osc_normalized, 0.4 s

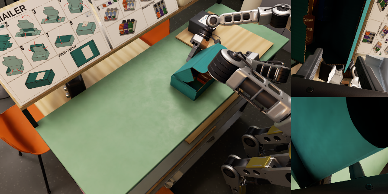R 580 0 40, 2 71 -71, 2 71 71, 26. L 398 11 162, 94 -5 -34, 34 -2 94, 62. Base. Camera 183 797 925, 38 -44 -81, -76 -65 0

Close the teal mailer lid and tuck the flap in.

[0.000, 0.000, 0.000, 0.000, 0.000, 0.000, 0.52, 0.033, 0.011, 0.133, 0.025, 0.426, -0.002, -0.13, 0.000, 0.000, 0.000]
